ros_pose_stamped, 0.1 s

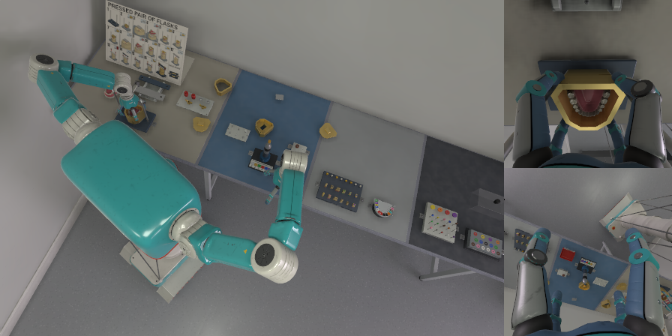R 338 -364 1282, 0 0 -100, 0 100 0, 126, tips 0 -73 123, 72 0 123, 0 72 123, -72 0 123. L 288 440 914, -1 -1 -100, 91 -41 0, 84, tips 0 52 124, 52 0 123, 0 -46 123, -46 0 123. Base. Camera -106 -476 2419, 35 19 -92, 66 -75 10
right_pose: {position: {x: 0.3380, y: -0.3642, z: 1.2822}, orientation: {x: 0.000, y: -1.000, z: 0.000, w: 0.000}}
right_gripper: {position: 0.1261}
right_thumb: {thumb_x: 0.0000, thumb_y: -0.0726, thumb_z: 0.1232}
right_index: {index_x: 0.0724, index_y: 0.0000, index_z: 0.1233}
right_middle: {middle_x: 0.0000, middle_y: 0.0724, middle_z: 0.1233}
right_ring: {ring_x: -0.0724, ring_y: 0.0000, ring_z: 0.1233}
left_pose: {position: {x: 0.2882, y: 0.4401, z: 0.9142}, orientation: {x: 0.838, y: 0.545, z: -0.007, w: 0.004}}
left_gripper: {position: 0.0843}
left_thumb: {thumb_x: 0.0000, thumb_y: 0.0522, thumb_z: 0.1237}
left_index: {index_x: 0.0516, index_y: 0.0000, index_z: 0.1233}
left_middle: {middle_x: 0.0000, middle_y: -0.0455, middle_z: 0.1231}
left_ring: {ring_x: -0.0460, ring_y: 0.0000, ring_z: 0.1232}
base: {forward: 0.0000, left: 0.0000, turn_left: 0.000}

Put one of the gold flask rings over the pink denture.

left_pose: {position: {x: 0.2887, y: 0.4398, z: 0.9148}, orientation: {x: 0.838, y: 0.545, z: -0.007, w: 0.005}}
left_gripper: {position: 0.0698}
left_thumb: {thumb_x: 0.0000, thumb_y: 0.0248, thumb_z: 0.1199}
left_index: {index_x: 0.0072, index_y: 0.0000, index_z: 0.1111}
left_middle: {middle_x: 0.0000, middle_y: -0.0058, middle_z: 0.1102}
left_ring: {ring_x: -0.0066, ring_y: 0.0000, ring_z: 0.1103}
